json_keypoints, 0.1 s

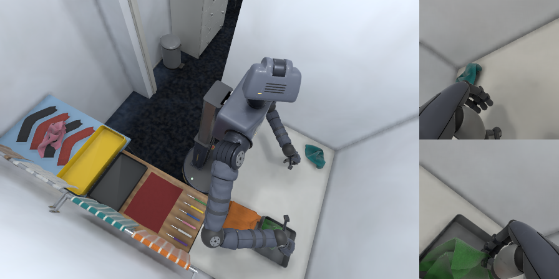R 554 -341 998, -1 0 -100, 100 6 -1, 1, tips 13 36 124, 22 52 126, 4 52 128, -13 47 122, -28 49 110. L 469 154 892, 0 0 -100, -90 -43 0, 40, tips 15 -19 124, 21 -75 125, 4 -74 125, -12 -75 122, -28 -77 109. Base. Camera 48 -497 2085, -10 38 -92, 85 51 12
{"right": {"points": [555.5, -340.8, 1118.3, 544.0, -341.4, 998.4, 564.9, -340.1, 998.2], "thumb": [12.9, 36.1, 124.1], "index": [21.9, 51.8, 126.0], "middle": [4.1, 52.2, 127.7], "ring": [-13.0, 47.3, 121.9], "little": [-27.6, 49.1, 109.7]}, "left": {"points": [469.2, 154.2, 1012.5, 442.1, 141.1, 892.4, 496.5, 167.3, 892.5], "thumb": [14.9, -19.2, 124.0], "index": [20.6, -74.6, 125.1], "middle": [4.0, -74.5, 125.1], "ring": [-12.4, -74.6, 122.0], "little": [-27.6, -76.6, 109.2]}, "base": [0.0, 0.0, 0.000]}

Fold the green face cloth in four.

{"right": {"points": [573.0, -339.9, 1106.3, 562.2, -340.6, 986.4, 582.1, -339.4, 986.2], "thumb": [22.6, 81.6, 96.4], "index": [17.9, 24.7, 111.3], "middle": [5.5, 34.3, 117.5], "ring": [-13.0, 47.0, 121.8], "little": [-27.5, 49.5, 109.6]}, "left": {"points": [469.3, 154.3, 1012.4, 442.1, 141.2, 892.4, 496.7, 167.4, 892.4], "thumb": [15.0, -19.1, 124.0], "index": [20.5, -74.7, 125.1], "middle": [4.0, -74.6, 125.0], "ring": [-12.4, -74.7, 122.0], "little": [-27.6, -76.8, 109.2]}}
